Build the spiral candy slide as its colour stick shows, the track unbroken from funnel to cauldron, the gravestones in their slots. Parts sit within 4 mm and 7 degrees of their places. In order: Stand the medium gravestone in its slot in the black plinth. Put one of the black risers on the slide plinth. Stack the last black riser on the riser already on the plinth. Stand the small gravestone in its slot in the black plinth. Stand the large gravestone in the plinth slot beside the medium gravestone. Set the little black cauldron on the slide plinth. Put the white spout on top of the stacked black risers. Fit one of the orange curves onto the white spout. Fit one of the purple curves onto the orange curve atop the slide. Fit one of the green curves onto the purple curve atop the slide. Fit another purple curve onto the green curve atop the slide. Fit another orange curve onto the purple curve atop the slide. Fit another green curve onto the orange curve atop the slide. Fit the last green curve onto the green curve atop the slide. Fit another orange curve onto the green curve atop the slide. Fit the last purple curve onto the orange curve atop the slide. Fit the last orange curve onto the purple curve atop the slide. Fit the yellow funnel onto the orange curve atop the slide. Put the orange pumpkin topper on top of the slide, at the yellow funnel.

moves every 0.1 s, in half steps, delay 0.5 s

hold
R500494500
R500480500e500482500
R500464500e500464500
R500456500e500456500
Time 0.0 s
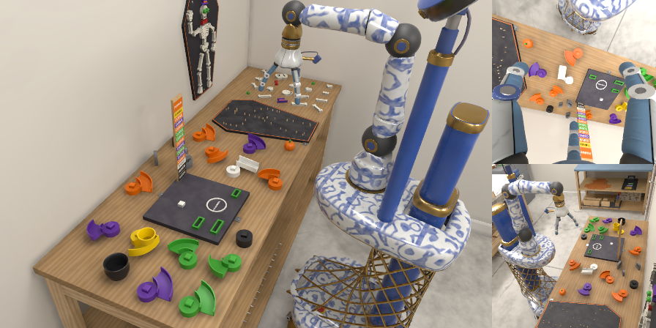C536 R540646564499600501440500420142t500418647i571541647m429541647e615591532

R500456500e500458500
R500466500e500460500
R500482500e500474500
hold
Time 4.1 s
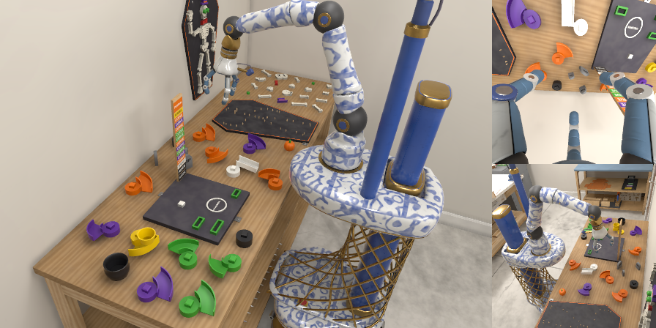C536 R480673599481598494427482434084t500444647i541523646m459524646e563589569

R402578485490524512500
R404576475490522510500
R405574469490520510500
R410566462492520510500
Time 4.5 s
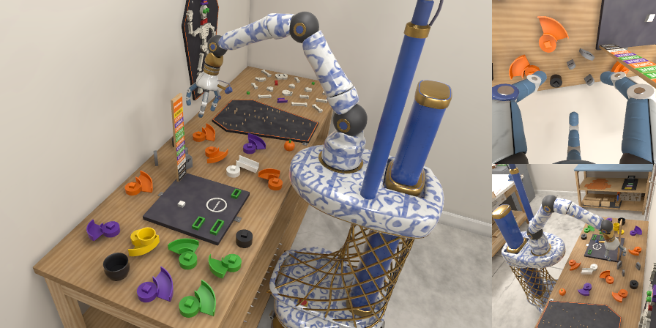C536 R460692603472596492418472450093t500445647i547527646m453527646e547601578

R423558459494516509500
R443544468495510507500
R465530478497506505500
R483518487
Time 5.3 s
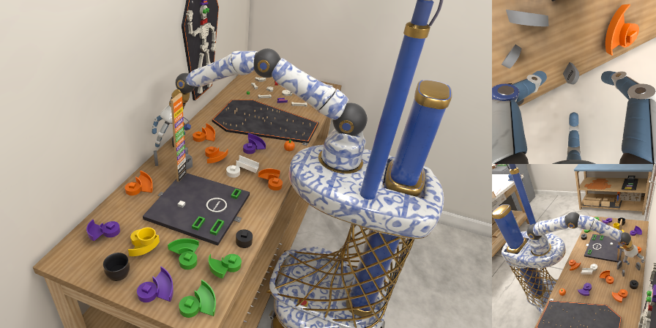C536 R426719592460591489412459476094t500445647i548527646m452527646e524631577

R498500502500502500500t500505499i495497500m505497500
R495502505t500511499i490494500m510494500
R493510505t500511499i489494500m511494500
R491518506t500512500i489494500m511494500
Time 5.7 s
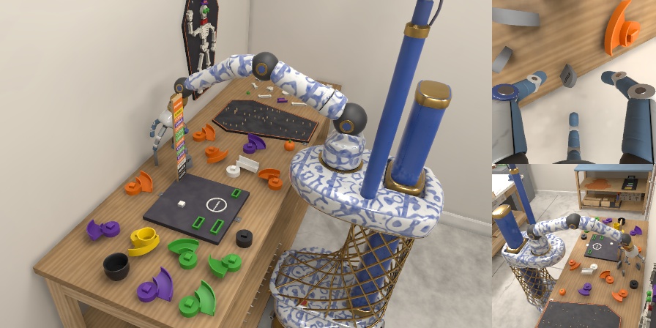C536 R426720591459591489413458476094t500445647i548527646m452527646e523632576

R489528506498502500500t500511500i490494500m510494500
R489538506t500511500i490494500m510494500
R493544505t500511500i490494500m510494500
R498544502t500501500i498499500m502499500
R500542500t500505499i494496498m506496498
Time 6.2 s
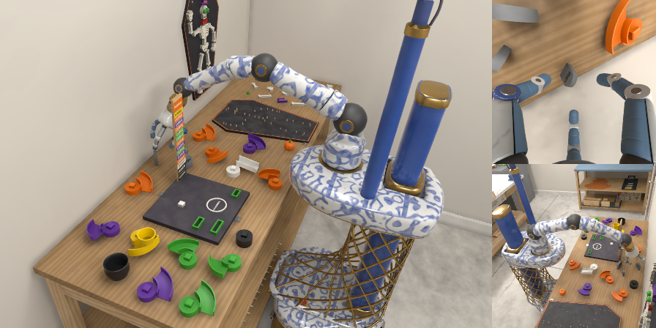C536 R425722592459591489412458477076t500454646i540523646m460523646e522634577

R500538500t500504500i497498500m503498500
R500528500t500504500m504498500
R500520500t500499501i500501501m500501501
R500512500t500501499i495498498m505498498
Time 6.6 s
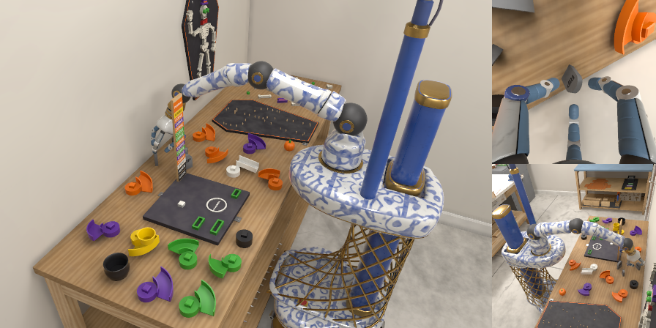C536 R423731593459591489412458478046t500469646i527515647m473515647e520643578

Rt500505498i490495496m509495496
Rt500507497i488494495m512494495
Rm511495496
Ri489496497
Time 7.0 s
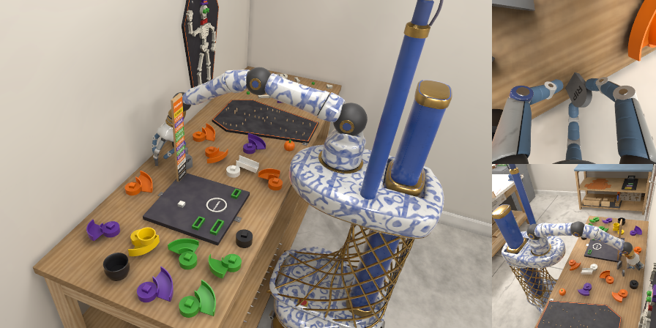C536 R423738593459591489412458478042t500472646i527514647m474514647e519647578

Ri489497497
hold
hold
hold
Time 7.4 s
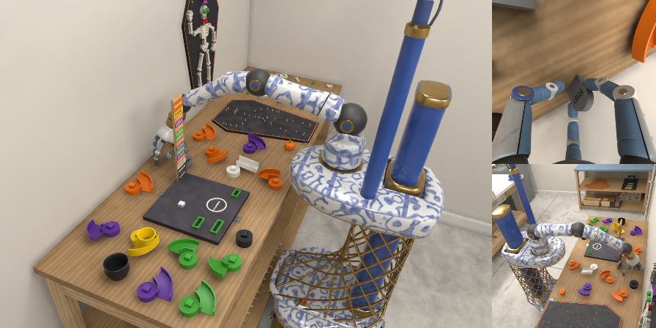C536 R423739593459591489412458478037t500477644i526512645m475512645e519648578

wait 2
R502490500
R502474500
R508452501500498502500m511498497
R523438502500494500500
R547430504500486500500
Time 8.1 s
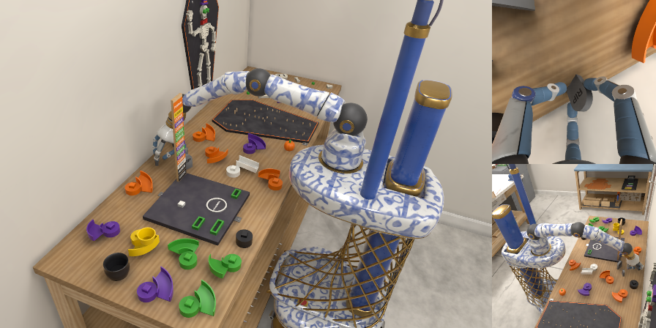C536 R423739593459591489412458478035t500478643i525511646m475511645e519647578

R571430501500478500500
R591438498500470498500
R604448493498464498500
R608460489498458498500
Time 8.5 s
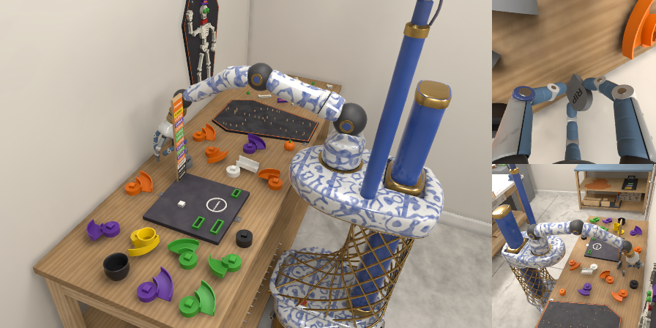C536 R425730593459590488413457476035t500478643i525510645m475510645e521638579

R611468482498454498500
R608476476497450496500
R602482469497446496500
R595488462498444498500
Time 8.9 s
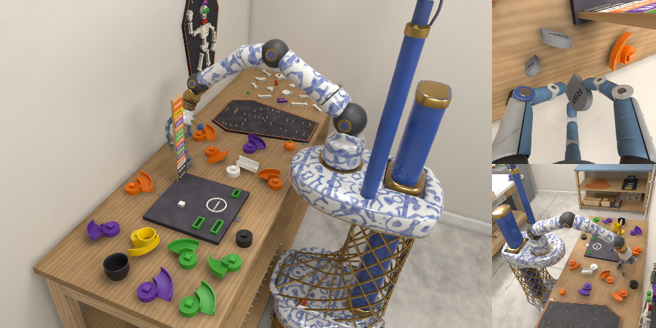C536 R444716592462590480420457458035t500478643i525510645m475510645e535619585

R587494456498442498500
R577498445498440498500
R566502439498440498500
R553506433497438496500
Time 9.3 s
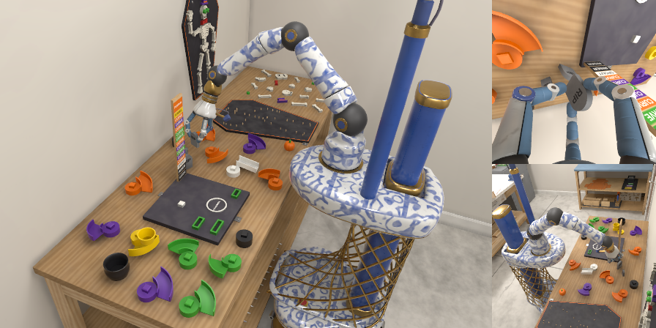C536 R467711587472591468440458432035t500478643i525510645m475510645e550608591

R542510427497438496500
R528514420498438498500
R517514414498438500500
R504516410498440498500
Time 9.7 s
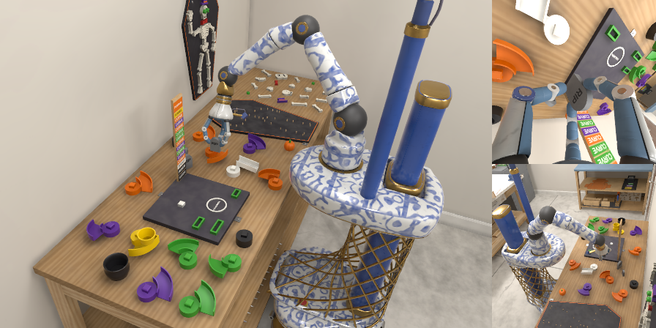C536 R485710575489590459474457413035t500478643i525510645m475510645e556604592

R491520406498442498500
R478520402498444500500
R470520400498448500500e425546445
R459522400498450500500e421554433
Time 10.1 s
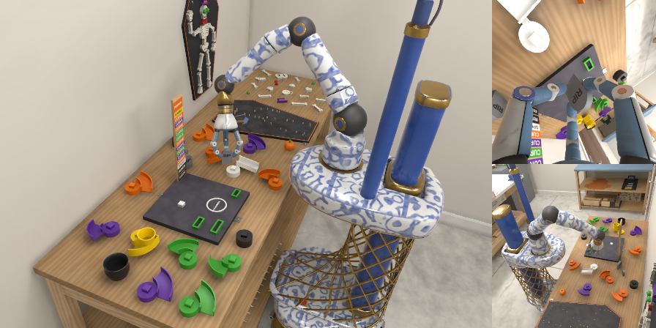C536 R492713557510590458516457411035t500478643i525510645m475510645e550607590

R451524399498452500500
R443524401498454500500
R437524402498458502500
R435524408496464503500
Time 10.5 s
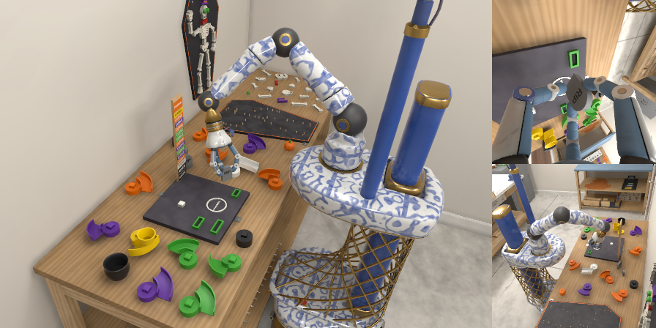C536 R488718536527589465551455427035t500478643i525510645m475510645e534616580

R441522421498470502500
R455518445498480502500
R472512467498490502500
R486510488500496502500
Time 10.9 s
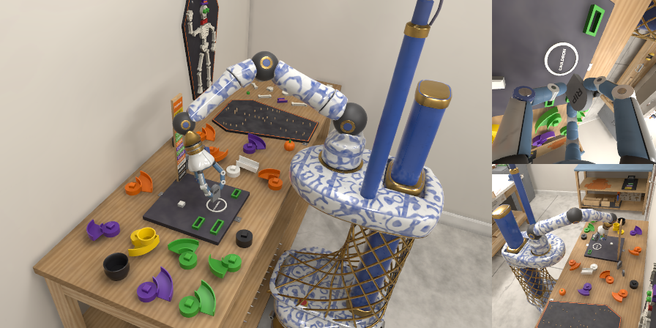C536 R478722517538589474572454447035t500478643i525510645m475510645e522628567

R495510497
hold
hold
hold
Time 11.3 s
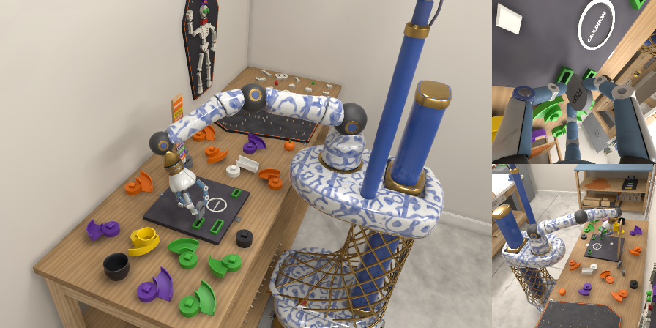C536 R467727502542589481581454463035t500478643i525510645m475510645e512647546

hold
hold
hold
hold
R502502498
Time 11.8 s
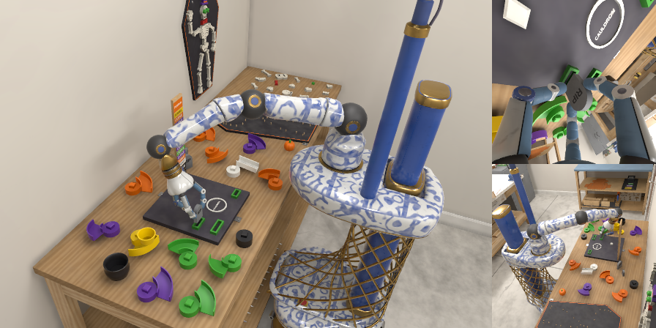C536 R466728501542589482581455464035t500478643i525510645m475510645e512650543

R502506498
R502510498500500502500
R502510498
R502510498
R500512498
R500512500
R500510500
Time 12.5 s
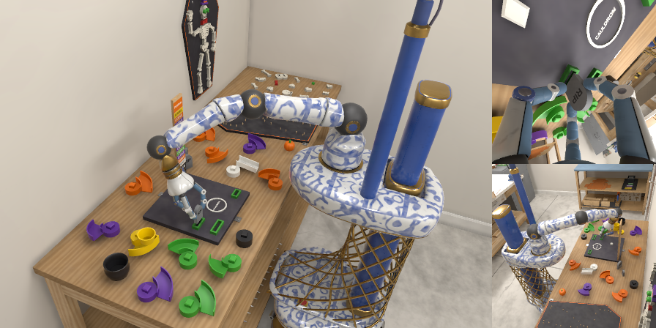C536 R466729501542589482582455464035t500478643i525510645m475510645e512650543

R500510500
R500510500
R500506500
R500504500
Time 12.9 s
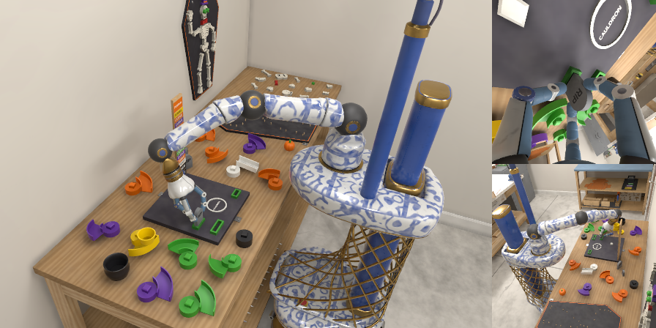C536 R466732500541589482582455464035t500478643i525510645m475510645e512651542

hold
hold
R500500500t500499501i490498497m510498497
Rt500492502i497502499m503502499
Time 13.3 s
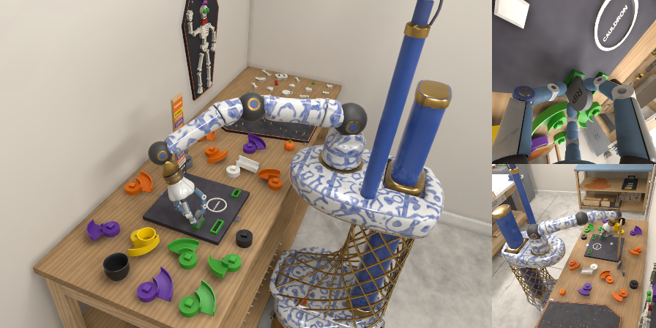C536 R466734500541589482582455464035t500478643i526510645m475510645e511653542

Rt500479503i510510501m490510501
Rt500472502i519515501m481515501
Rt500478501i520514501m480514501
R500496500i513508500m487509500
R500486500t500493500i505503500m495504500
R502472500t500495500
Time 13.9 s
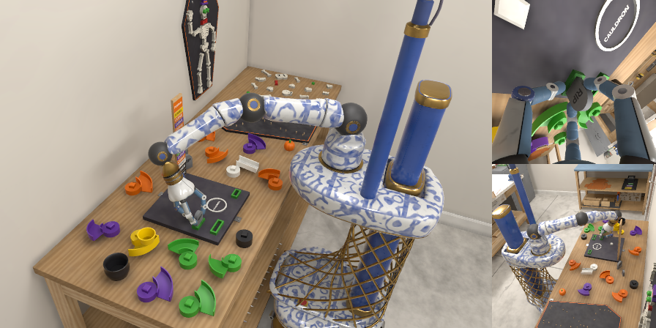C536 R466735500541589482582455464045t500469646i527513646m473513646e511653542

R508454499502502502500t500498500
R515440495505504503500t500500501
R538440485508508509500t500501500
R563450478513514516500
